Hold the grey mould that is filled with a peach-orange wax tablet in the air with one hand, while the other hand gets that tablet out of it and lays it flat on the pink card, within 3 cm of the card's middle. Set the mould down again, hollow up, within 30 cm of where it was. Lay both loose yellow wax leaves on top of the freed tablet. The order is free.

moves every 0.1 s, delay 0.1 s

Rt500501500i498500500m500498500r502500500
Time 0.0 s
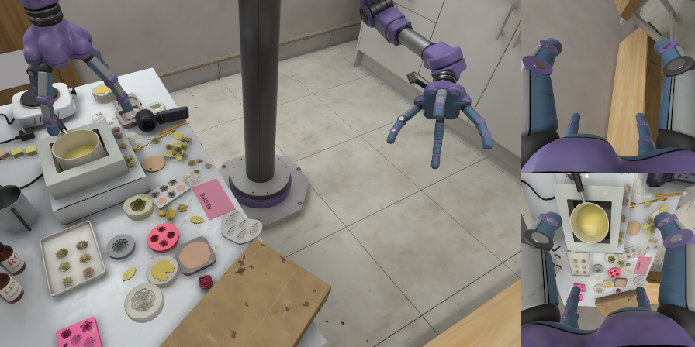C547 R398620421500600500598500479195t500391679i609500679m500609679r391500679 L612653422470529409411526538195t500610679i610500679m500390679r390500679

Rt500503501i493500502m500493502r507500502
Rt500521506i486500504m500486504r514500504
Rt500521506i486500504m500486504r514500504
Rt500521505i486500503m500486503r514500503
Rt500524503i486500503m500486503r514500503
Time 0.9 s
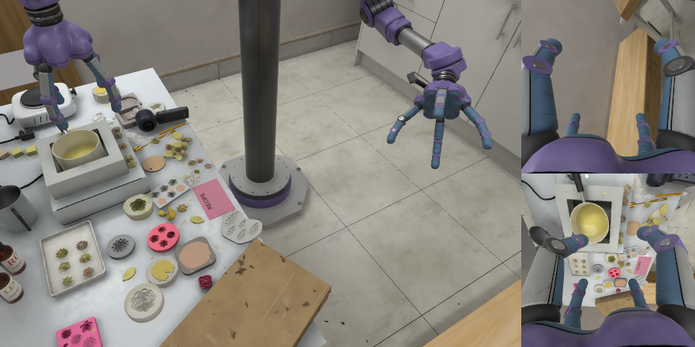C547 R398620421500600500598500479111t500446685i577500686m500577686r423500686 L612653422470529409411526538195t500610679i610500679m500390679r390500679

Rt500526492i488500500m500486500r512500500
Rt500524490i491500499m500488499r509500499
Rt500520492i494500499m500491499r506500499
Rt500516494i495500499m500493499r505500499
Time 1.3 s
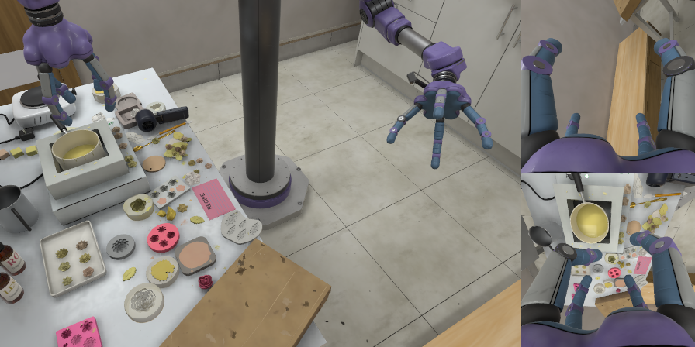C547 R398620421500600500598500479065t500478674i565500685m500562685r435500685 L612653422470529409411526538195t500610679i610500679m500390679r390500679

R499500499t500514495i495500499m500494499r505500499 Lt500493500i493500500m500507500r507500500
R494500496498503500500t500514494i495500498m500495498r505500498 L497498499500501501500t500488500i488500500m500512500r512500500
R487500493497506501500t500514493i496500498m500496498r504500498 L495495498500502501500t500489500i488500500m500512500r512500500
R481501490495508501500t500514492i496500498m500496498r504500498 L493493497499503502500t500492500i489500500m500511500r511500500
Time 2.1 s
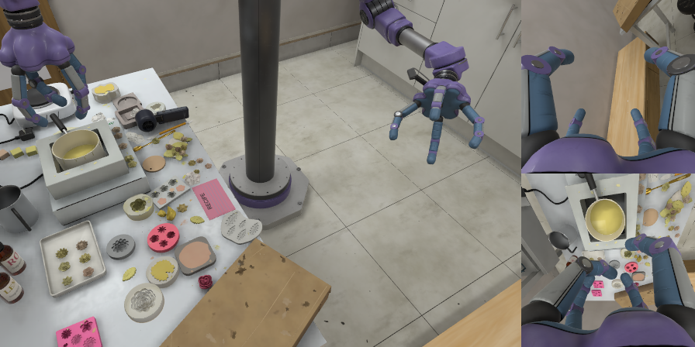C547 R385621413498599489591497458016t500515653i553500681m500551681r447500681 L607648420462526411413522544157t500591679i586500679m500414679r414500679

R473509485493516501500t500513485i496500498r504500498 L487489495499506503500t500492500i489500500m500511500r511500500
R476511486493516501500t500509489i498500499m500498499r502500499 L486488494499506504500t500492500i488500500m500512500r512500500
R480512486493516500500t500505492 L485488494499506504500t500491500i488500500m500512500r512500500
R483514486494516500500t500503494 L485487494499506504500t500491500i495500500m500505500r505500500
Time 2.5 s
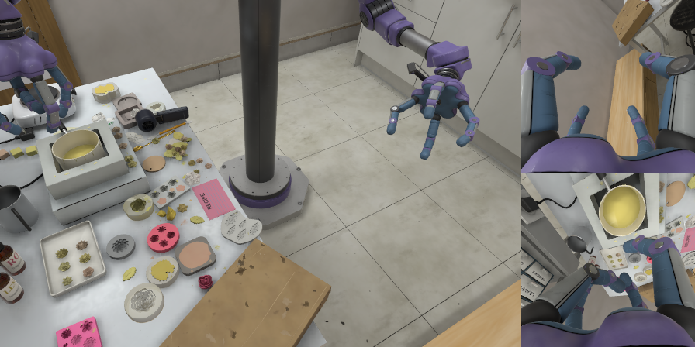C547 R374626406494598480579493439000t500528638i550500679m500548679r450500679 L600643418453523415416519551133t500581679i572500679m500428679r428500679

R485516486494517500500t500502495 L483486493499507505500t500491500i495500500m500505500r505500500
R488517485494517500500t500502496 L482486492499508505500t500491500
R491519485494518499500t500501497 L481485492499508505500t500496500
R494520486495518499500 L481484493499508505500t500495500
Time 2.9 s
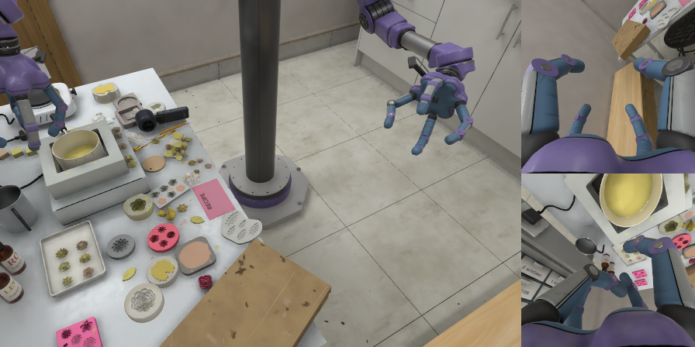C547 R369633400489596475560486422000t500531632i550500679m500548679r450500679 L593637415443518420421514559118t500571679i567500679m500433679r433500679

R499520486496518499500 L482484493499508505500t500498500i497500500m500503500r503500500
R504521485496518498500t500500501 L482485492499508505500t500493499i489500499m500511499r511500499
R509522485496517498500 L482485492499508505500t500498500i497500500m500503500r503500500
R514522485496517498500 L482484493499508505500t500499500i502500500m500498500r498500500
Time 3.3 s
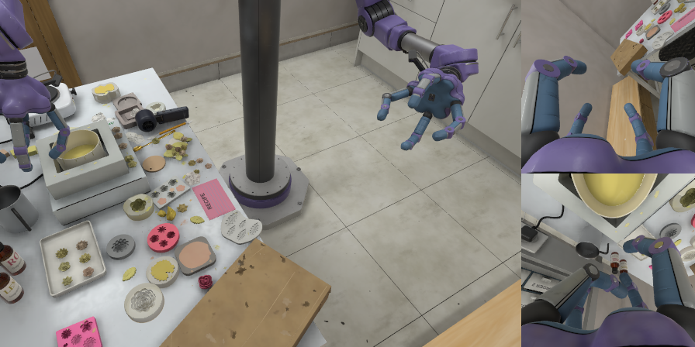C547 R370642394484595473538480409000t500531632i550500679m500548679r450500679 L584630412434512426427509568107t500565679i561500679m500439679r439500679

R519521484497518499500t500500501 L481484493499508505500i506500500m500494500r494500500
R525519483497518499500 L482485493499508505500
R531518482497518498500 L482484493499508505500
R537516482497518498500 L482484493499508505500
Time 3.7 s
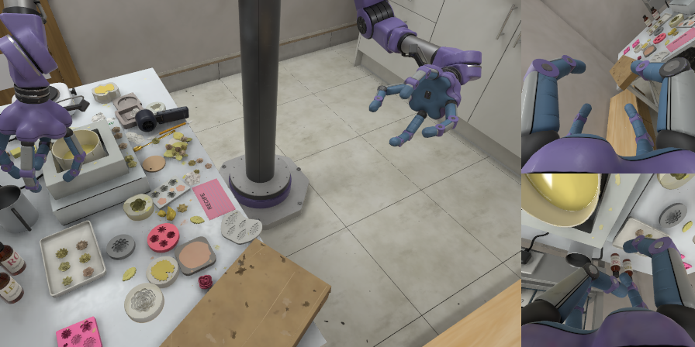C547 R380651387479594474512476404000t500531633i550500679m500548679r450500679 L576623409425506434434505575113t500566679i566500679m500434679r434500679

R541513481497518499500 L481484492499508505500
R542512482496517500500 L481484492499508505500
R540513483496517500500 L481484493499508505500
R534515485495517501500 L482485493499508504500
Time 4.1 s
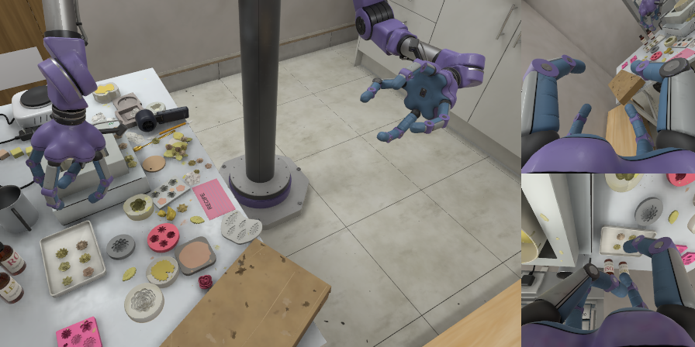C547 R396656380474593475487471405000t500531633i550500679m500548679r450500679 L568616406418499443443502582113t500566679i567500679m500433679r433500679

R530517485495518503500 L481484493499508504500
R533521483495521506500 L481484493499508505500
R541526479495525510500 L482485493499507505500
R550528476496528515500 L482486493498507504500
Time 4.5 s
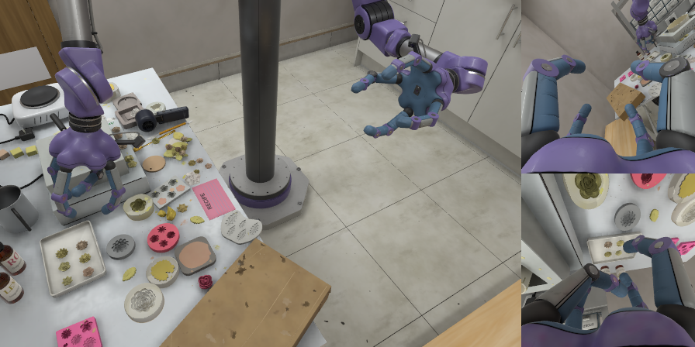C547 R402661377481592467471462412000t500531633i550500679m500548679r450500679 L560610404412492453453500588113t500566679i567500679m500433679r433500679

R561530472496531519500 L483485494498507504500
R577533469495535522500 L484487494499507504500
R596535464492539525500 L485488495500506504500
R614536462490542528500 L485488495499505504500
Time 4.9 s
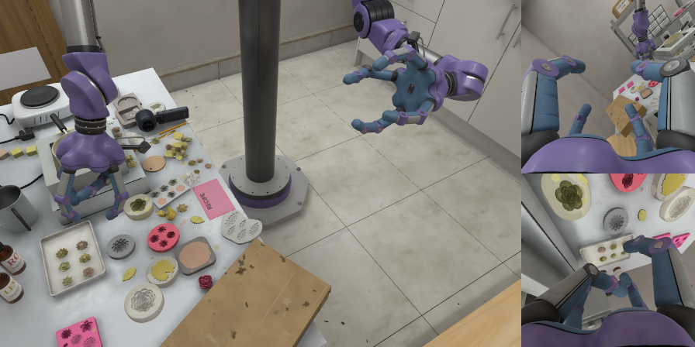C547 R405662376485590460463457417000t500531633i550500679m500548679r450500679 L553604402409486462461499592113t500566679i567500679m500433679r433500679

R633534458487545530500 L486488495499505503500
R655533455482547531500 L488490495499505503500
R677532451477549532500 L488490495499505503500
R697530448472550532500 L489492496500504502500
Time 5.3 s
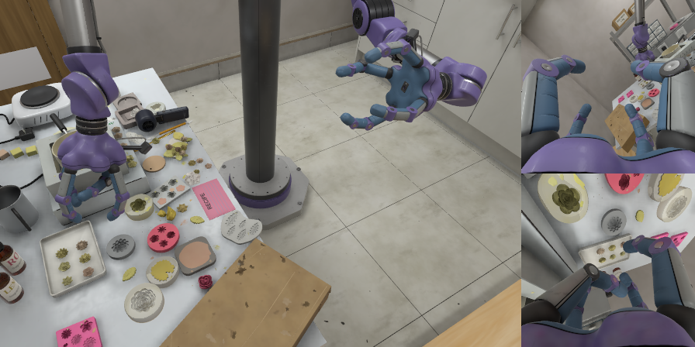C547 R405662375485590460464457417000t500531633i550500679m500548679r450500679 L548599400407481469468499595113t500566679i567500679m500433679r433500679

R715528445468551532500 L490491496500504502500
R727533444465551532500 L491493497500504502500
R736540443463551531500 L492493497499503502500
R739550443462551531500 L493494497499503502500
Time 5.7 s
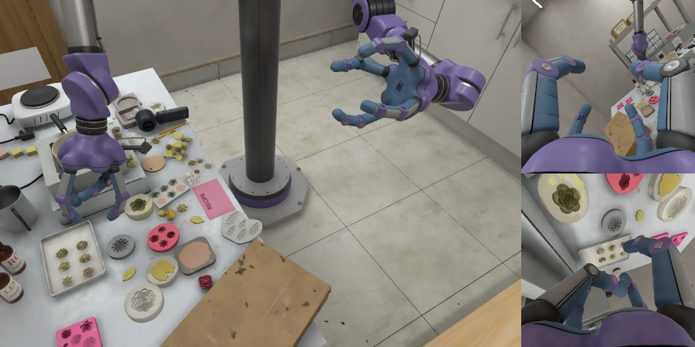C547 R405662375485590460464457417000t500531633i550500679m500548679r450500679 L544596398406478474474498596113t500566679i567500679m500433679r433500679

R739559443 L494495498
R739567442 L495496498500502501500
R739572443 L495496498500502501500
R739574443
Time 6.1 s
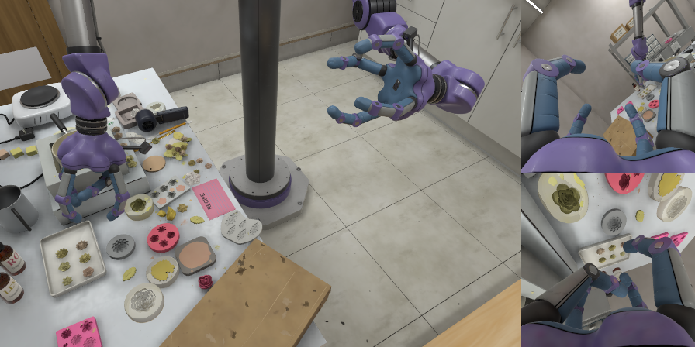C547 R405662375485590460464457417000t500531633i550500679m500548679r450500679 L541594398406476477477498597113t500566679i567500679m500433679r433500679

hold
R739574443
L500500500
hold
R500500500500500500500 L500500500
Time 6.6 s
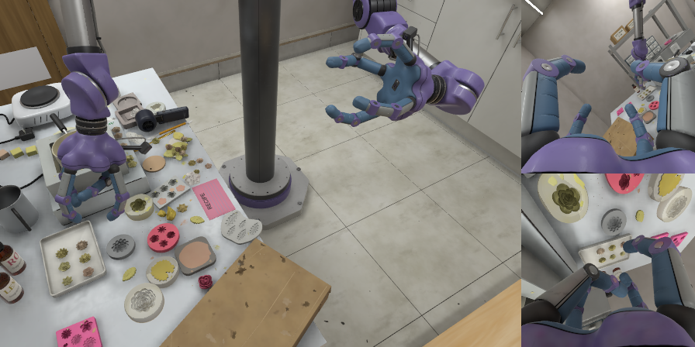C547 R405662375485590460464457417000t500531633i550500679m500548679r450500679 L541594398406476477477498597113t500566679i567500679m500433679r433500679

hold
hold
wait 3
R499499500
R496497500
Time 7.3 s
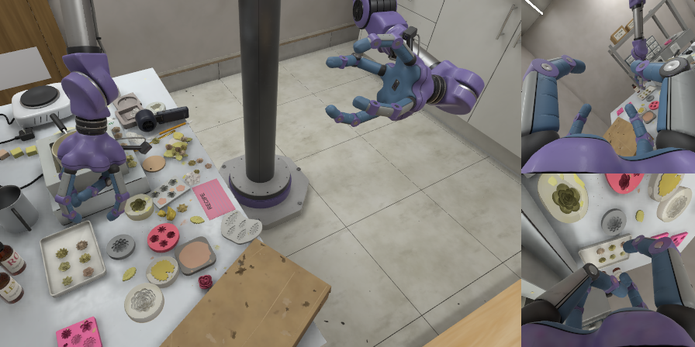C547 R405662375485590460464457417000t500531633i550500679m500548679r450500679 L541594397406476477477498597113t500566679i567500679m500433679r433500679

R493495500
R491493500499501501500
R488491500
R485489500500502501500
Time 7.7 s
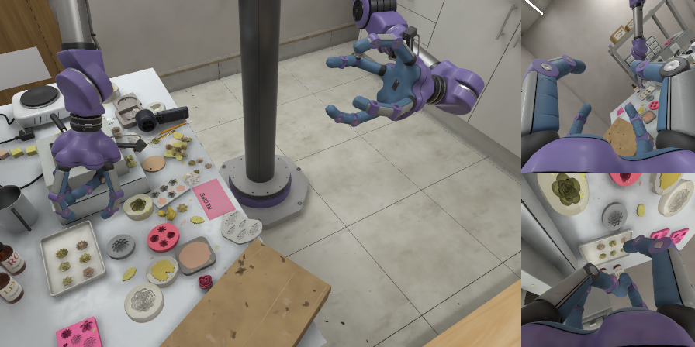C547 R401659375484590459463456418000t500531633i550500679m500548679r450500679 L541594397406476477477498597113t500566679i567500679m500433679r433500679

R482488501500502501500
R480486500499502501500
R478485502499502501500
R476484503499502501500
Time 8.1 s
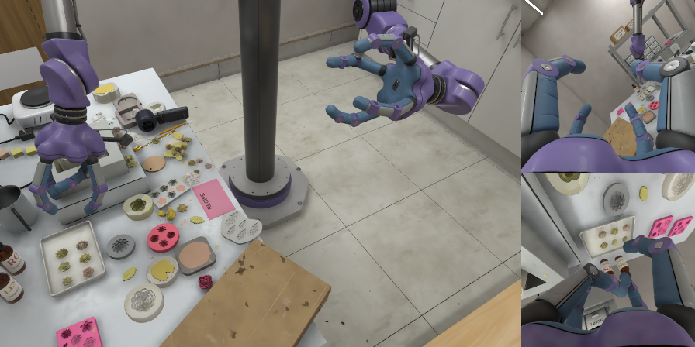C547 R393653376482589459462455420000t500531633i550500679m500548679r450500679 L541594397406476477477498597113t500566679i567500679m500433679r433500679

R475484504499502502500
R474483504499502502500
R473483505499503501500
R473484507499503501500
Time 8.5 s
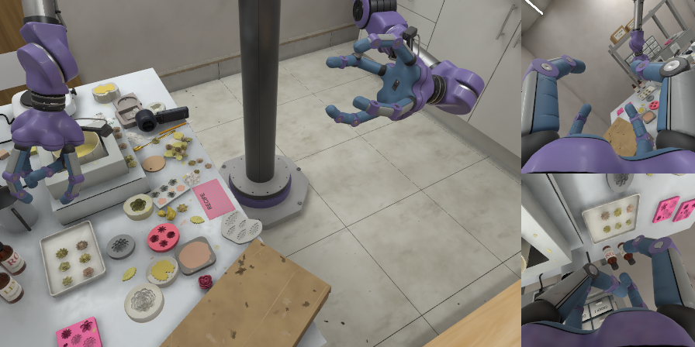C547 R382646377479588458460453422000t500531633i550500679m500548679r450500679 L541594397406476477477498597113t500566679i567500679m500433679r433500679

R474485508
R475486508499502501500
R475486509499503500500
R477488510499503500500
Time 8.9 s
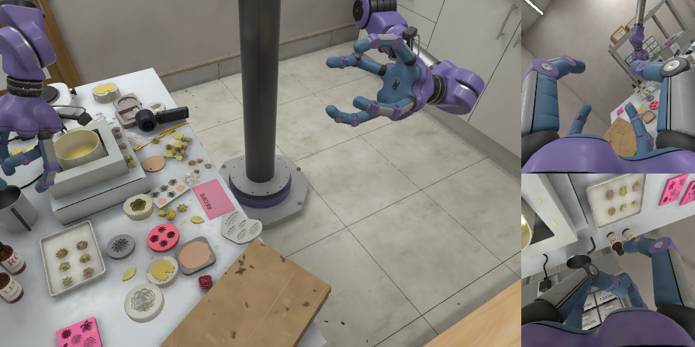C547 R371640381477587457458451424000t500531633i550500679m500548679r450500679 L541594397406476477477498597113t500566679i567500679m500433679r433500679

R479490511499502500500
R481491510499502500500
R483492510498502500500
R486494509
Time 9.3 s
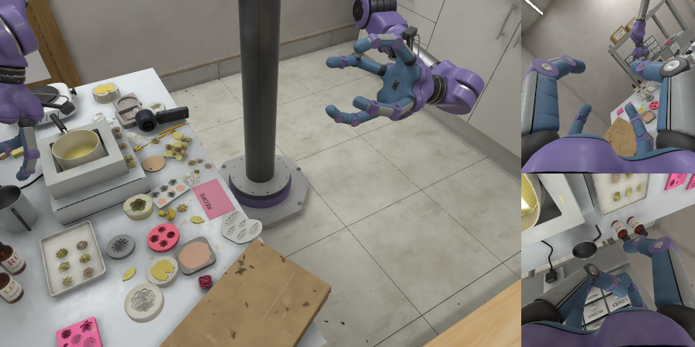C547 R363636385476587456455450426000t500531633i550500679m500548679r450500679 L541594397406476477477498597113t500566679i567500679m500433679r433500679

R489496509498501499500
R492497507
R496499507498500499500
R499499505498500499500
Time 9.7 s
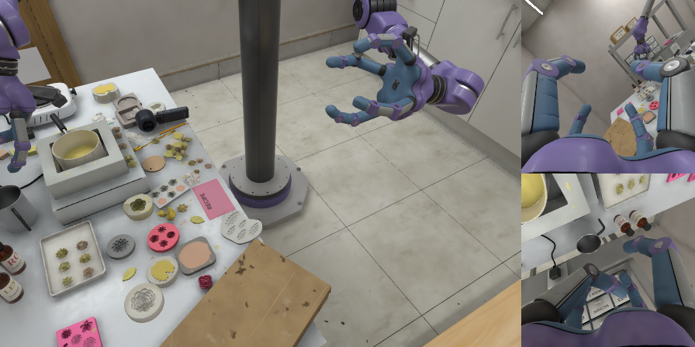C547 R359634388477586454454449427000t500531633i550500679m500548679r450500679 L541594397406476477477498597113t500566679i567500679m500433679r433500679

R501500503497500498500
R504500501497500499500
R508500500497500499500
R510499499497499499500
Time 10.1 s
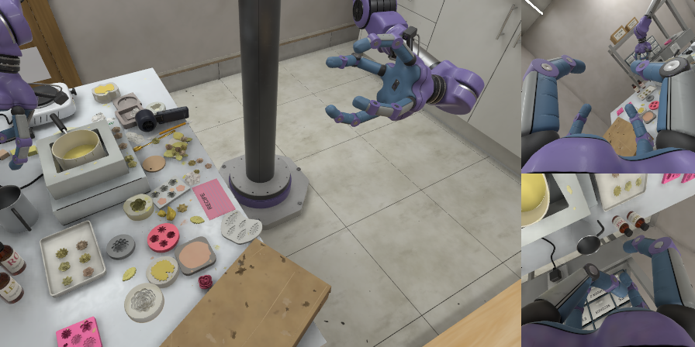C547 R361634389479585451453447429000t500531633i550500679m500548679r450500679 L541594397406476477477498597113t500566679i567500679m500433679r433500679

R512499497497499498500
R514498495497499498500
R515497494496499499500
R517496493496498499500
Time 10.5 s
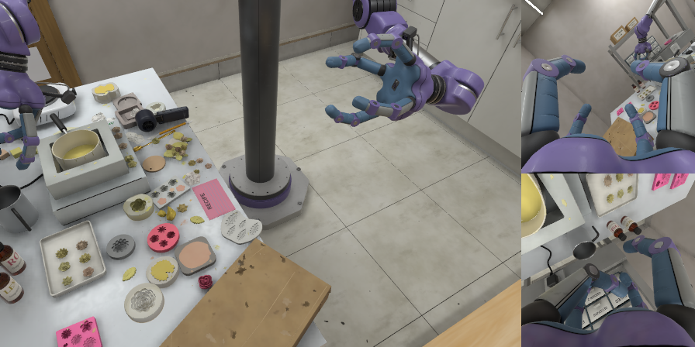C547 R367633387481583447453445431000t500531633i550500679m500548679r450500679 L541594397406476477477498597113t500566679i567500679m500433679r433500679

R518496493497498498500
R519494491497499499500
R519493491497499499500
R518493492497498499500
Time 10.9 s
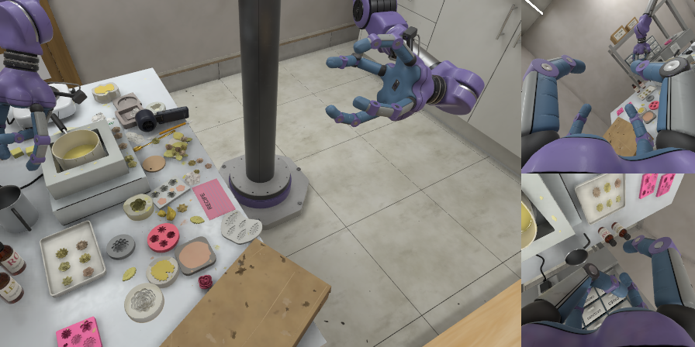C547 R374631384484580442453442433000t500531633i550500679m500548679r450500679 L541594397406476477477498597113t500566679i567500679m500433679r433500679

R518492492497498499500
R518492492497499499500
R517492492497499499500
R516492493497499499500
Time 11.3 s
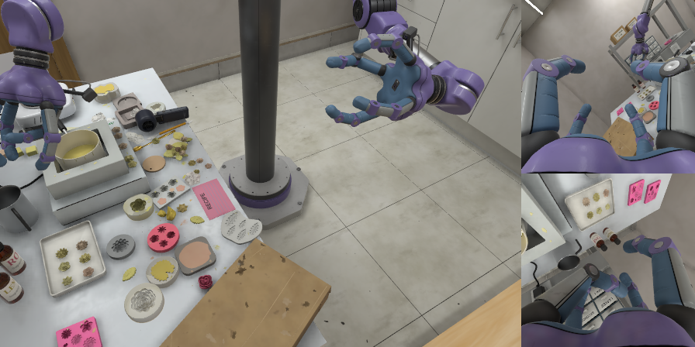C547 R382627380486578439454440435000t500531633i550500679m500548679r450500679 L541594397406476477477498597113t500566679i567500679m500433679r433500679

R514492494498499499500
R512492494498499499500
R510493494498499499500
R509494496498499500500
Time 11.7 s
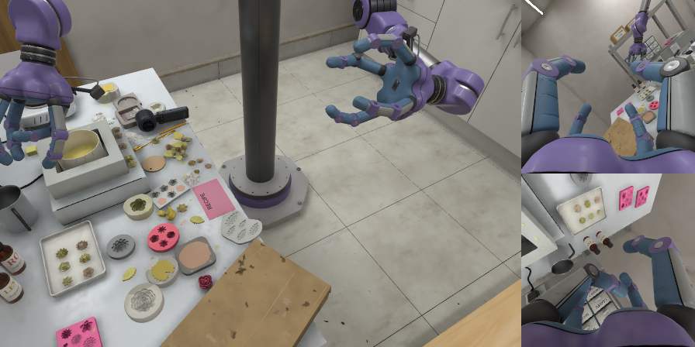C547 R387624378488576436454439436000t500531633i550500679m500548679r450500679 L541594397406476477477498597113t500566679i567500679m500433679r433500679

R507495497
R505497498499500500500
R503498498
hold
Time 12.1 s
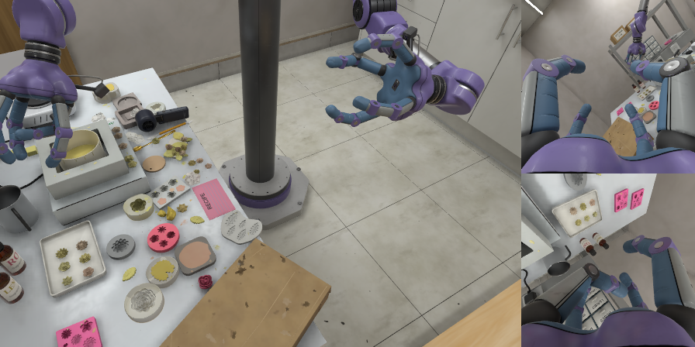C547 R390623377487575435454437437000t500531633i550500679m500548679r450500679 L541594397406476477477498597113t500566679i567500679m500433679r433500679

hold
hold
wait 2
R499500501
R498501501
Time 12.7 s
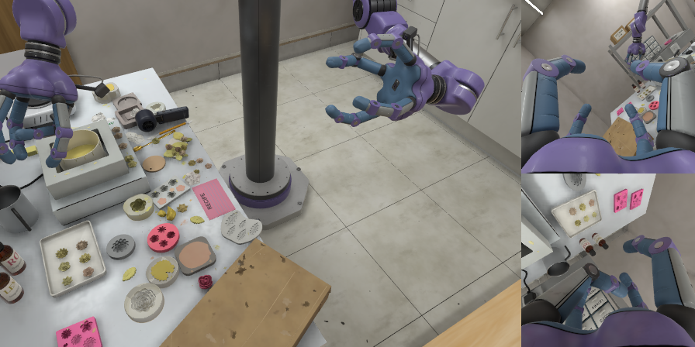C547 R390622377488575435454438437000t500531633i550500679m500548679r450500679 L541594397406476477477498597113t500566679i567500679m500433679r433500679

R496501501499500500500
R495501501
R494501502499500501500
R493501502499500501500
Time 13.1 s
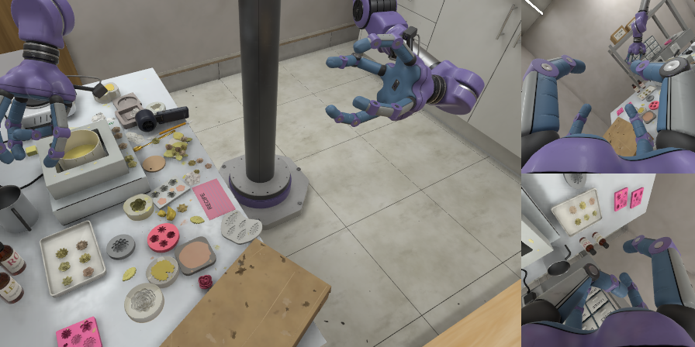C547 R388623377487574434454437437000t500531633i550500679m500548679r450500679 L541594397406476477477498597113t500566679i567500679m500433679r433500679

R493501502498500501500
R492502502
R491503502498500500500
R491503502498500501500
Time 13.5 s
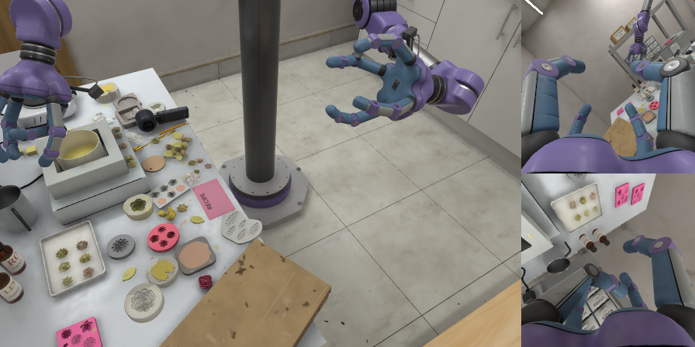C547 R384624378487573432455435439000t500531633i550500679m500548679r450500679 L541594397406476477477498597113t500566679i567500679m500433679r433500679

R491504503498501501500
R492504503498501501500
R492505503497500501500
R492506504497500501500
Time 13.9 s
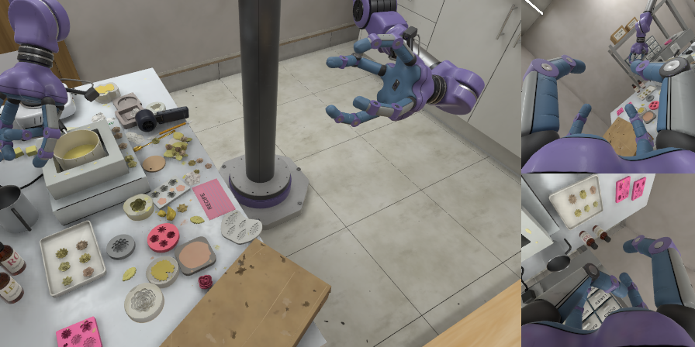C547 R381625379485570430456432441000t500531633i550500679m500548679r450500679 L541594397406476477477498597113t500566679i567500679m500433679r433500679

R493506503497501501500
R494506503497501501500
R496506503497501501500
R497508503497501501500
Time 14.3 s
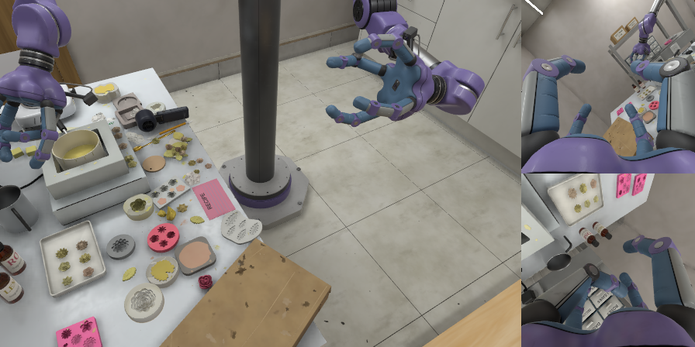C547 R378628380484567428456430444000t500531633i550500679m500548679r450500679 L541594398406476477477498597113t500566679i567500679m500433679r433500679

R499508502497501501500
R500508501497501501500
R502508501497501501500
R504508501497501501500
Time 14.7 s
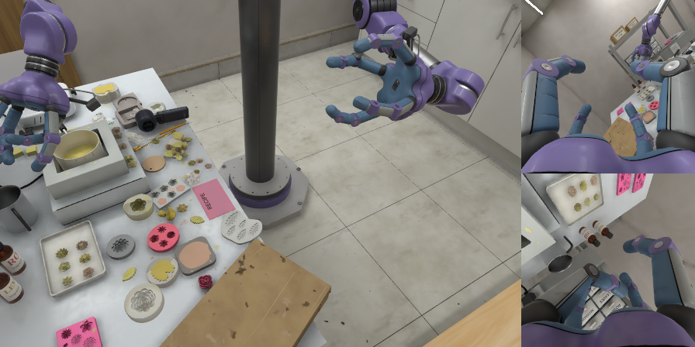C547 R378631381482564425456427448000t500531633i550500679m500548679r450500679 L541594398406476477477498597113t500566679i567500679m500433679r433500679

R506508500496501501500
R507507500496501501500
R509507499497501501500
R510507499497502501500
